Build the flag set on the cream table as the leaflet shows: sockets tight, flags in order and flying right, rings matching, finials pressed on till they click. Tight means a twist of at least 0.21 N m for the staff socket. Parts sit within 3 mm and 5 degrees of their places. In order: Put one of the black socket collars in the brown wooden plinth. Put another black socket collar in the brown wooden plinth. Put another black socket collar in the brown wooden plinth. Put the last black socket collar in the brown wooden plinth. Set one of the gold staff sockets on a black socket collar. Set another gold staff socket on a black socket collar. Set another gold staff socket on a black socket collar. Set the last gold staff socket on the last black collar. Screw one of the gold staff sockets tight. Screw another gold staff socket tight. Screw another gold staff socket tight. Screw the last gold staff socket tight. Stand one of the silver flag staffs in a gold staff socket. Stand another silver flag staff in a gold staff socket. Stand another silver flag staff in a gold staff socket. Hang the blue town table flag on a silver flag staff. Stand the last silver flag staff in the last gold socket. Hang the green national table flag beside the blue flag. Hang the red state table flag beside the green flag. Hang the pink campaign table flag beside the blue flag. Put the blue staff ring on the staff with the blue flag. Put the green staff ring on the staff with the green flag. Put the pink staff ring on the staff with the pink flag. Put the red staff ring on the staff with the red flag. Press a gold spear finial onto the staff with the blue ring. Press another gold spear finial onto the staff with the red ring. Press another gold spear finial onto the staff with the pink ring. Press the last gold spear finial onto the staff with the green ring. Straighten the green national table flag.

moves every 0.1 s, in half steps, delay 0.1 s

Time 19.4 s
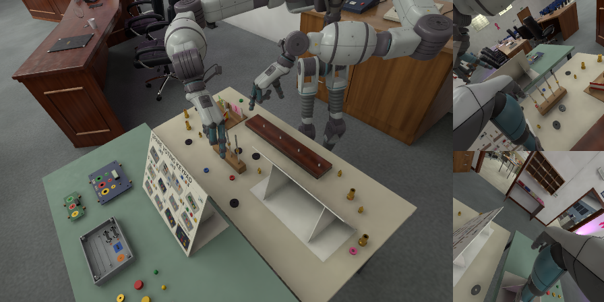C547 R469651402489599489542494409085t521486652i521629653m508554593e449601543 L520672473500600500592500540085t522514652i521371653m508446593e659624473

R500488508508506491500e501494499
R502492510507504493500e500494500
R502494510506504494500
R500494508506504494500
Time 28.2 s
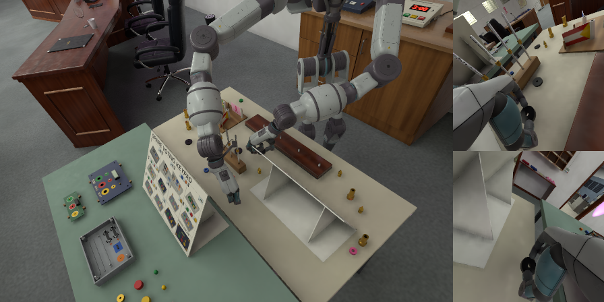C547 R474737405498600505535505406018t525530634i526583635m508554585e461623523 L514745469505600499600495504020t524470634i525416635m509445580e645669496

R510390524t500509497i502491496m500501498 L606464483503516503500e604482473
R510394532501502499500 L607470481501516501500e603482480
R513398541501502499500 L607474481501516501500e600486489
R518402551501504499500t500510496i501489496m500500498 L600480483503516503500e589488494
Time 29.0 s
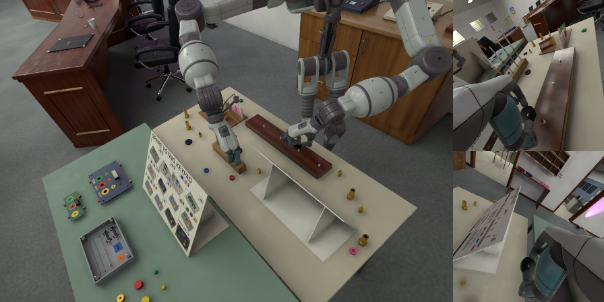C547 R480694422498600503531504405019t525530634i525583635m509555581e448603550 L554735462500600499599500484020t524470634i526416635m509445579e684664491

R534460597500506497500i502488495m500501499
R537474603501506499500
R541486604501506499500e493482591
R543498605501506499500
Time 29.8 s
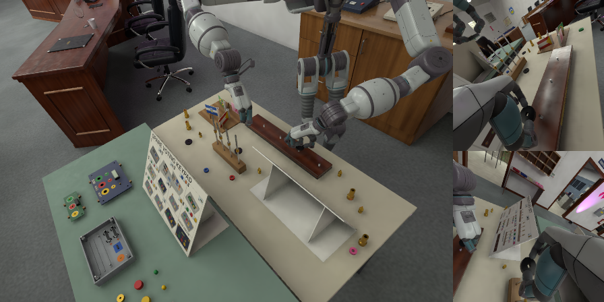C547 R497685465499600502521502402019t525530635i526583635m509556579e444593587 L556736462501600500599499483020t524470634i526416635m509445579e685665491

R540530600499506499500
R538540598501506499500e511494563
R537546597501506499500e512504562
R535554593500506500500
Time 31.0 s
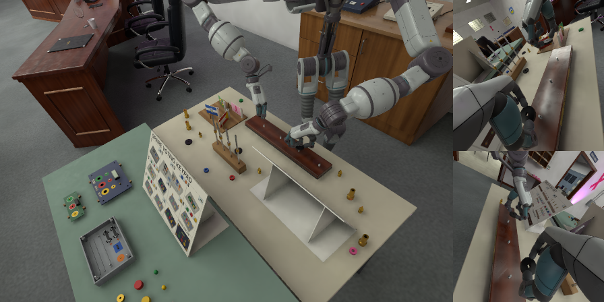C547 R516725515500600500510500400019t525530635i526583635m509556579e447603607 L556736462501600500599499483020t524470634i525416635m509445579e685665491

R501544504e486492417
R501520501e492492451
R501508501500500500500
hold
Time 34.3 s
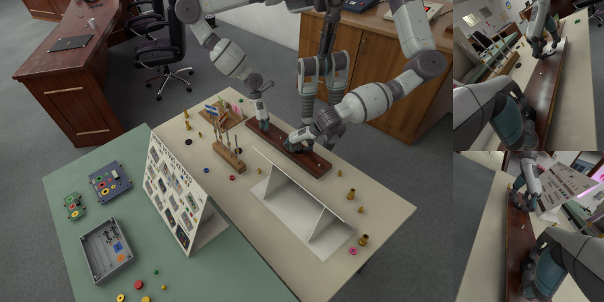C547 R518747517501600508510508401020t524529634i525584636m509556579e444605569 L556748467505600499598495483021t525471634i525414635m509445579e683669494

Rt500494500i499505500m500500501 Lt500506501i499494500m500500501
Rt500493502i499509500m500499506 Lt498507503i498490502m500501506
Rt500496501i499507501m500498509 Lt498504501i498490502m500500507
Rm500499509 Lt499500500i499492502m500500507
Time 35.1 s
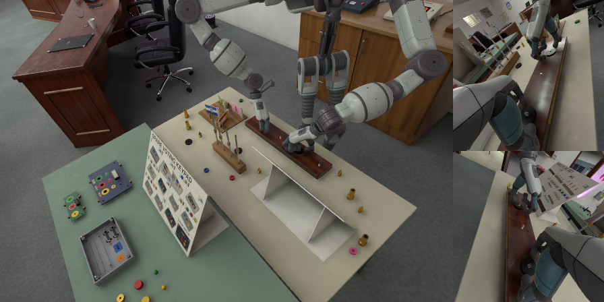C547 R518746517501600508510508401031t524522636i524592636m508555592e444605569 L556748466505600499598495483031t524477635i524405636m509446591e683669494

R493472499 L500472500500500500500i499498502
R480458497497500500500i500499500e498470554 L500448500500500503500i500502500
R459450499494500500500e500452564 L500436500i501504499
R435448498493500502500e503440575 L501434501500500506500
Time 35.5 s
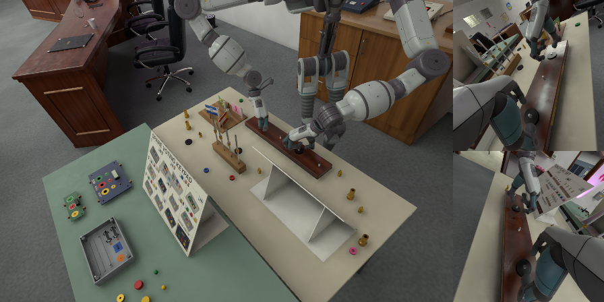C547 R517741516501600507510507401032t525522635i524594637m508555592e444601577 L556742466504600499598496483032t524477635i523403638m509446593e685667492

R424450493493500502500 L500442500502500507500
R425460494493500502500 L500466503
R438470495494500500500 L500482500503502503500
R458482498494500500500
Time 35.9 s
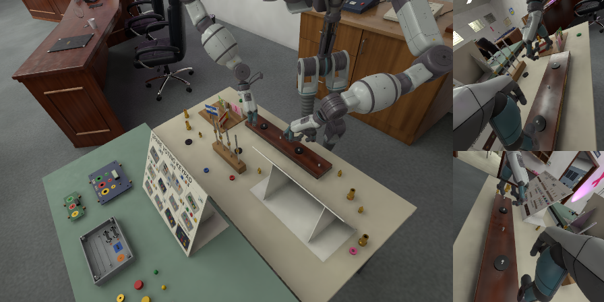C547 R502731515500600502510502401031t524522635i524593637m508555592e445590593 L556730467500600500599500483031t524477635i524406637m509446593e688664491

R477492498 L501498499500500500500
L500500500
hold
R500500500
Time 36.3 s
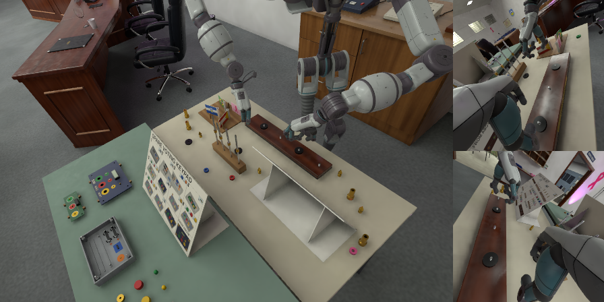C547 R496728514500600500510500400031t524522635i524593637m508555592e446587598 L556729466500600500598500483031t524477635i524406637m509446593e689663491

hold
B500500498
B500500492
B500500482
B500501472
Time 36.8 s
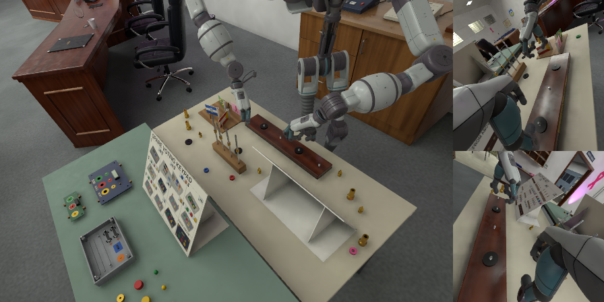C547 R495728515500600500509500400031t524522635i524593637m508555592e446587600 L555729467500600500598500482031t524477635i524406637m509446593e688663490

B500501463
B500501455
B500501447
B500501439
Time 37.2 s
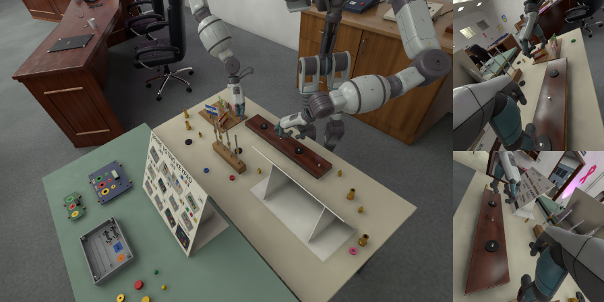C547 R489728528500600500499500400031t524522635i524593637m508555592e449587617 L544729474500600500596500472031t524477635i524406637m509446593e678663483

B500501433
B500501428
B500502423
B500502420
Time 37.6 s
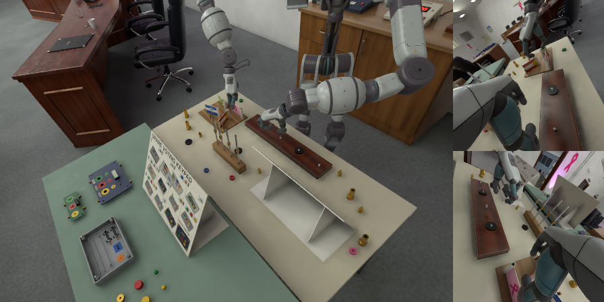C547 R481728554500600500479500402031t524522635i524593637m508555592e458587649 L524729490500600500589500454031t524477635i524406637m509446593e657663473

B500502418
B500502417
B500502416
B500501418
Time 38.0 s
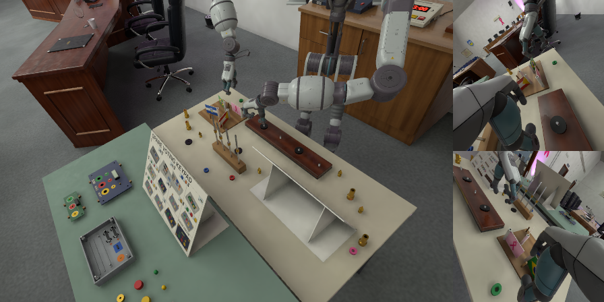C547 R478728587500600500457500410031t524522635i524593637m508555592e479587685 L504729515500600500575500434031t524477635i524406637m509446593e630663467

B501501421
B501501424
B500502428
B500502434
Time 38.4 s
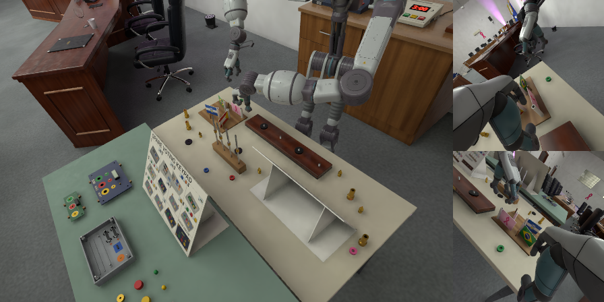C547 R483728620500600500437499423031t524522635i524593637m508555592e507587714 L491729543500600500557500418031t524477635i524406637m509446593e602663467

B500501441
B500501448
B500501455
B500501464
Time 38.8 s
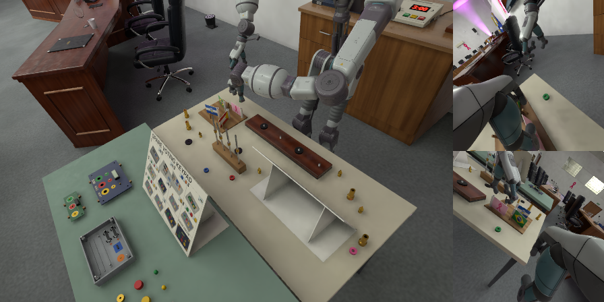C547 R492728643499600500424499435031t524522635i524593637m508555592e532587732 L487729566500600500542500409031t524477635i524406637m509446593e582663471

B500500474
B500500483
hold
hold
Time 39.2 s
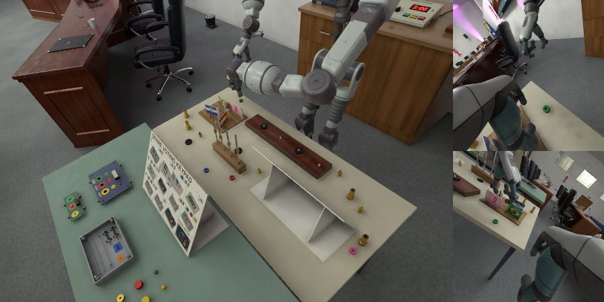C547 R497728653499600500419499442031t524522635i524593637m508555592e545587738 L486729577500600500534500406031t524477635i524406637m509446593e572663475

hold
R490500482500498500500 L498502484500496500500 B500500499
R478500462500496500500 L500502469500492500500
R467498445500494500500 L499504446500488500500
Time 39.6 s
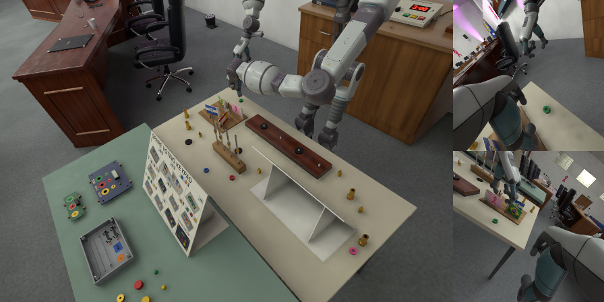C547 R497728652499600500419499442031t524522635i524593637m508555592e544587738 L485729576500600500535500406031t524477635i524406637m509446593e573663474

R459500436500494500500 L499506426500482500500
R451498422500492500500 L497510405500478500500
R446498409500490500500 L497512391500474500500
R443498403500490500500 L497512385500472500500e557492447
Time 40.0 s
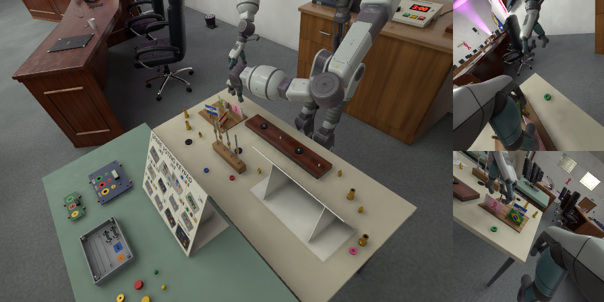C547 R488728639500600499422499438031t524522635i524593637m508555592e532592733 L485731562500600500546500411031t524477635i524406637m509446593e580663466

R441500403500490500500 L498512387500472500500e556490448
R441498403501490501500 L497512385500472500500
R441500403501488501500 L497514385500472500500
R441498403500488500500 L495512384500472500500
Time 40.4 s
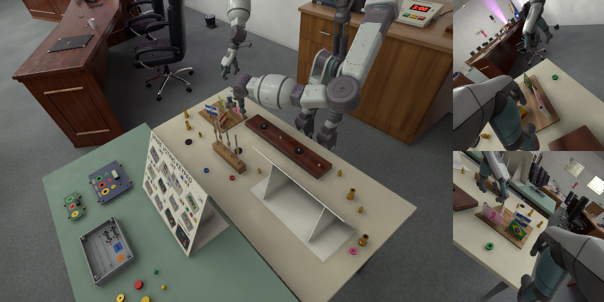C547 R476728619500600500426500432031t524522635i524593637m508555592e516602724 L485733538500600500563500423031t524477635i524406637m509446593e593662455

R441500403500490500500 L497512385500472500500
R441500403499490501500 L497514385500474500500
R439500402499490501500e437534430 L497516385500474500500e543488472
R441500403500490500500 L497516385499472501500e539488474
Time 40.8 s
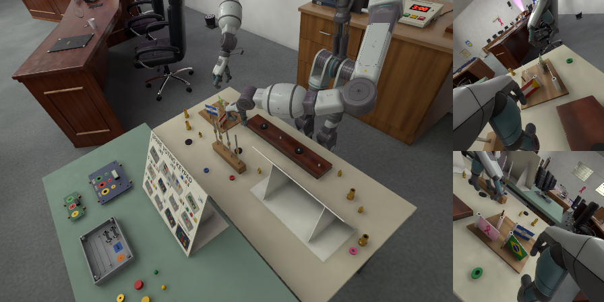C547 R464728598500600500432500426031t524522635i524593637m508555592e503611711 L484736513501600500578500437031t524477635i524406637m509446593e603661449

R439500402500490503500 L497518388499472501500
R442504405500490503500 L500522400500476500500
R441502403499490501500 L499520415500478500500
R441502403500490500500e448514410 L498516439499484501500
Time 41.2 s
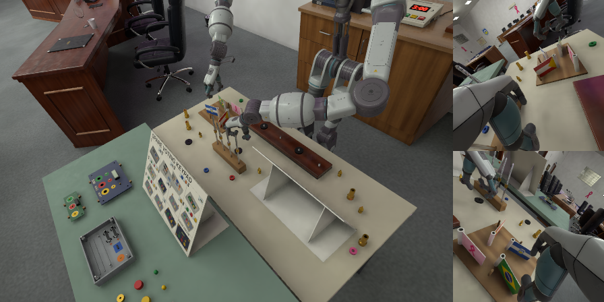C547 R451729577500600500438500422031t524522635i524593637m508555592e490617695 L484740490500600501588500453031t524477635i524406637m509446593e611660445

R442506405500490500500e449510406 L500518466
R439504402499488501500e453508405 L500510486499498501500
R442508405499488501500e456508402
R441506403499490501500e462506399 L499500501
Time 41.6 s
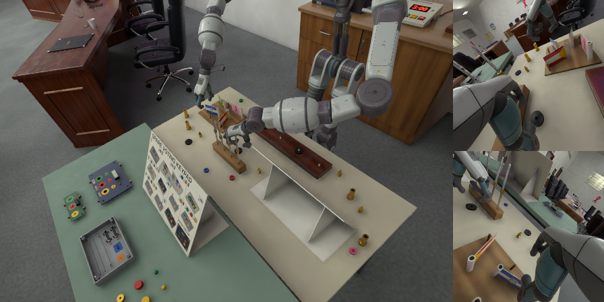C547 R438730556501600500445501417031t524522635i524593637m508555592e479620675 L483743481500600500591500460031t524477635i524406637m509446593e613660444

R441506403501490501500e467506393
R441508403501490501500e473506390
R442514405499490501500e479508387
R443520406499490501500
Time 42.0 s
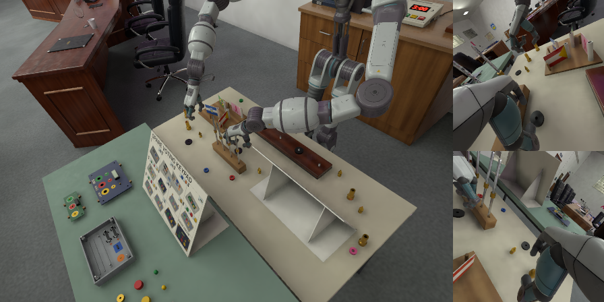C547 R426732536501600501451501413031t524522635i524593637m508555592e472621652 L483743481500600500592500460031t524477635i524406637m509446593e613660444

R442520407499490501500
R446528415499492501500
R455536426500492503500
R470536451
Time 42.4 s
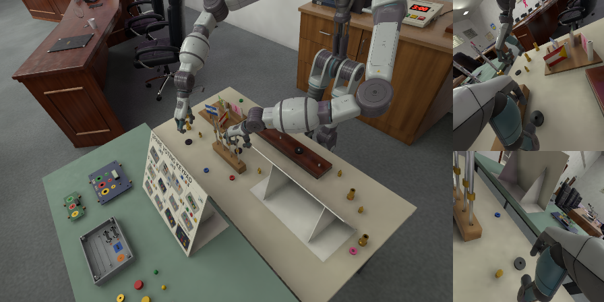C547 R414736516501600500458500409031t524522635i524593637m508555592e471628628 L483743481500600500592500460031t524477635i524406637m509446593e613660444

R484530476499498501500
R493520496
hold
hold
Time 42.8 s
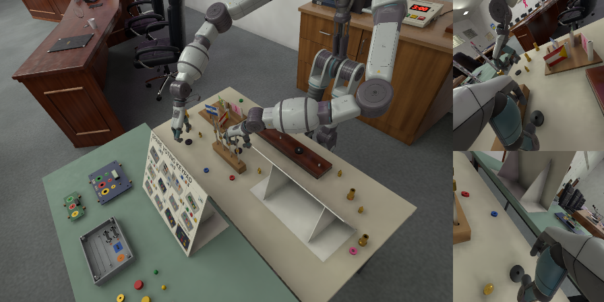C547 R410742509501600500460500408031t524522635i524593637m508555593e474636617 L483743481500600500592500460031t524477635i524406637m509446593e613660444

R500500500
hold
hold
R500500500 L501500499
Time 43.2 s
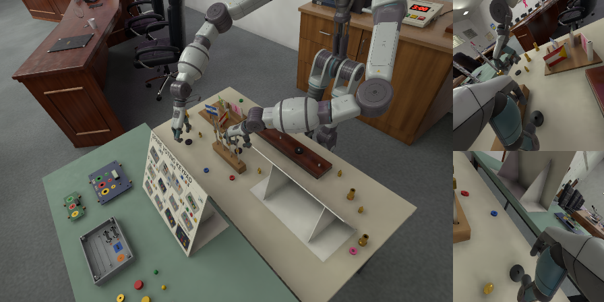C547 R410743509500600500460500408031t524522635i524593637m508555593e474636617 L483743481500600500592500460031t524477635i524406637m509446593e613660444

R500500500
hold
hold
R503514500503500500500 L497514503499498496500
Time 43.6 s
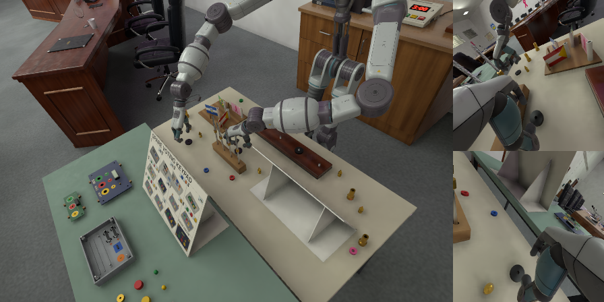C547 R410743509500600500460500408031t524522635i524593637m508555593e474636617 L483743481500600500592500460031t524477635i524406637m509446593e613660444

R507530501506500500500e504506482 L494530506497498494500
R513550501507500498500e507518473 L490550510497500494500
R510554501506500497500e512526470 L490556507496500493500
R507546501506500497500e512528476 L493546504
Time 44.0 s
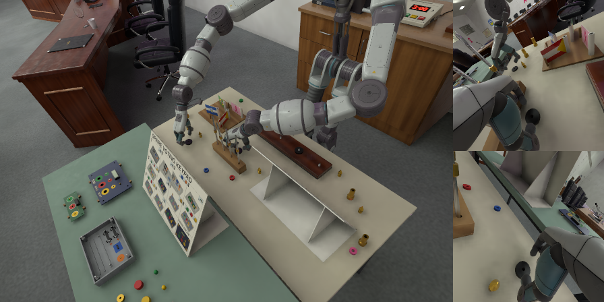C547 R411750509501600503460504408031t524522635i524593637m508555593e475638614 L482751482504600499592496460031t524477635i524406637m509446593e610662447

R501528499e510520484 L496526499
R500512500e504510493 L497512497
R500506500e501502499
hold
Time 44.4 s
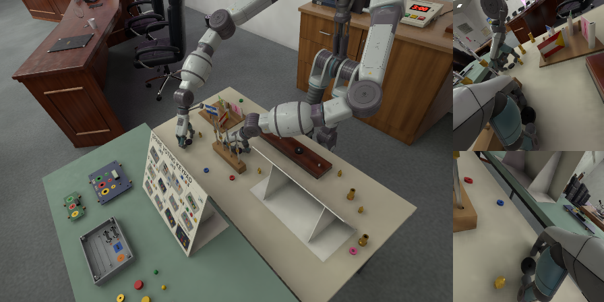C547 R412755510502600505460505408031t524522635i524593637m508555593e477642610 L482755483504600497592495460030t524477635i524406636m508446592e608665449

Rt499502498i500499498 Lt500499498i500502499m500499501
Rt500505498i501496499 Lt500496498i501505499
L499506496
Ri500495500 Lt500496499i501505500
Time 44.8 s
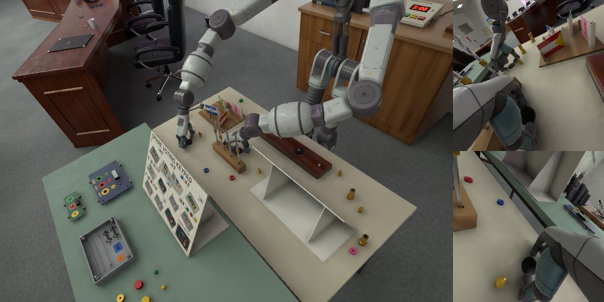C547 R412755509502600505460505409026t524525634i525590635m508555593e477643610 L482756483504600498592496460026t524475634i525410635m508446592e608665449

Rt500502500i500495500 Lt500498500i500505501
Rt500502500i501495500 Lt500497500i500505500
Rt500504500i501495500 Lt500496500i500504500
Rt500504500i501495500 Lt500500499i500501500
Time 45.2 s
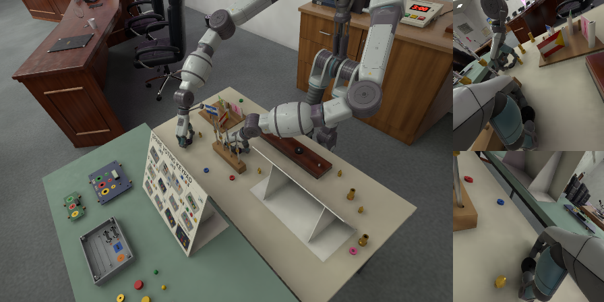C547 R412755510502600505460506409020t524528634i526584635m508555593e477643610 L482756483504600497592495460021t524472633i525415635m508446592e608665449

Rt500500499i500499499 Lt500499499i500502499m500500498
Rt500502498i500498498m500500497 Lt500498499i500503499m500500496
Rm500499496 Lt500497500
Rt500504499i500497499m500500496 Lm501500496
